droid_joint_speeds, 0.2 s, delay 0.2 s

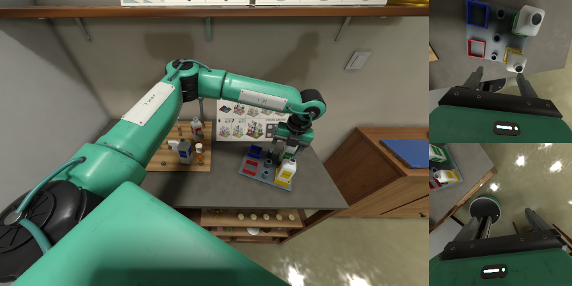R joints -9 129 26 112 131 -87 33, 452 -368 1293, 0 0 -100, 0 -100 0, 110. L joints 98 15 -98 91 -83 84 -98, 575 -21 1060, 1 1 -100, 12 -99 -1, 77. Torso joints 696. Base. Head 29 46. Camera 126 36 1488, 61 34 -72, 49 -87 0

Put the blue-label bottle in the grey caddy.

[0.00, 0.00, 0.00, -0.01, 0.01, -0.01, -0.01, 0.00, 0.09, 0.57, -0.07, 0.49, -0.02, 0.00, 0.00, 0.30, -0.005, 0.000, 0.000, 0.00, 0.00, 0.00]
